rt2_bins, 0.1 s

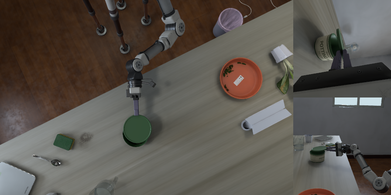R 602 -567 830, 62 -78 -12, 7 -9 99, 8. Camera 647 -547 1750, -5 7 -100, 81 58 0

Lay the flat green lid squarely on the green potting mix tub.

0 131 122 128 129 130 125 255
